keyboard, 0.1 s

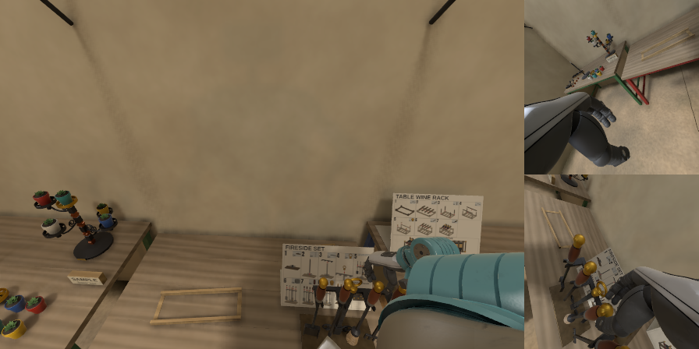R 349 621 367, 9 98 -18, -42 20 89, 35, tips 15 22 124, 22 72 126, 4 72 125. L -373 722 -299, 0 100 0, 65 0 -76, 49, tips 15 -15 124, 21 -79 126, 4 -79 125. Base. Head -41 33. Camera 1705, 0 54 84, 100 0 0

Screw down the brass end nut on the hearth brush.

R> d1 q13 x1
